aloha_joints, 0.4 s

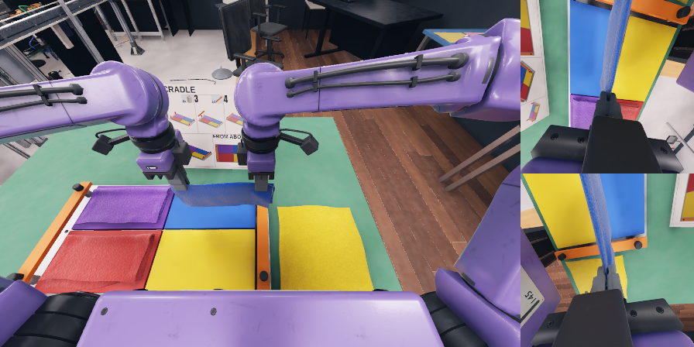R joints 141 19 68 109 -12 -92 11, 345 -2 208, -10 -1 -100, 100 0 -10, 7. L joints 155 52 50 127 -15 -105 2, 343 188 211, -10 0 -100, -100 -1 10, 4. Torso joints 653. Base. Head 0 54. Camera 123 0 559, 58 0 -81, 0 -100 0
[2.700, 0.916, 0.880, 2.218, -0.254, -1.831, 0.035, 0.05, 2.458, 0.324, 1.180, 1.910, -0.207, -1.604, 0.188, 0.08, 0.653, 0.000, 0.000, 0.000, 0.002, 0.949]

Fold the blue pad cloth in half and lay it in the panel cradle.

[2.696, 1.195, 0.862, 2.374, -0.290, -2.020, 0.154, 0.00, 2.426, 0.184, 1.223, 1.906, -0.226, -1.486, 0.244, 0.07, 0.653, 0.000, 0.000, 0.000, 0.002, 0.948]
